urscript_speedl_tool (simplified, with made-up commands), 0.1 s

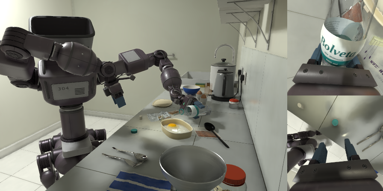R -122 277 921, 28 95 14, 41 1 -91, 52. L 293 373 1030, 61 37 -70, -33 92 21, 60. Camera 449, -1 26 97, 100 2 0

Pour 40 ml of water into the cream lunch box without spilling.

right: speedl(in_tool([0.000, 0.000, 0.000, 0.00, 0.00, 0.00]), a=5)
right: rq_move(115)
left: speedl(in_tool([0.000, -0.051, -0.018, -0.02, 0.11, -0.57]), a=5)
left: rq_move(101)
